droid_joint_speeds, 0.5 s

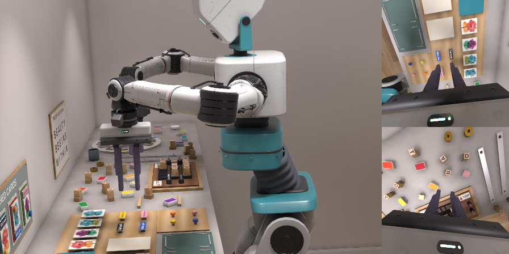R joints 97 27 -95 101 96 -87 -82, 436 -82 914, 0 0 -100, -41 -91 0, 31. L joints 128 81 -121 119 -82 93 -44, 359 380 943, 0 0 -100, 99 15 0, 31. Torso joints 328. Base. Camera 24 1796 1422, 11 -97 -22, -99 -11 -4

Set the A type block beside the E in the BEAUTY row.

[-0.14, -0.18, 0.03, -0.82, -0.08, -0.02, -2.03, 0.75, 0.00, 0.00, 0.00, 0.00, 0.00, 0.00, 0.00, 0.75, -0.002, 0.000, 0.000, 0.000]
